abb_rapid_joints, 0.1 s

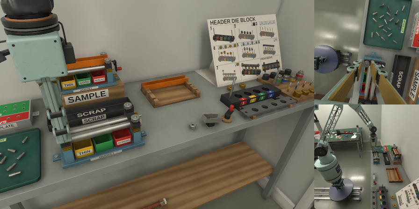R joints -21 36 111 0 34 110, 696 254 122, 0 0 -100, 100 1 0, 31. Torso joints 147. Base. Camera 235 219 472, 75 -36 -56, -42 -91 3
MoveAbsJ [-20.9,35.7,110.8,0.1,33.6,110.2], vmax, fine, tool0;
g_MoveTo 30.5;
Set_torso [147.4];
Set_base [0.0,0.0,0.0];

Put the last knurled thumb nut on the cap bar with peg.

MoveAbsJ [-20.9,35.7,110.8,0.1,33.6,110.3], vmax, fine, tool0;
g_MoveTo 38.5;
Set_base [-0.1,0.0,0.0];
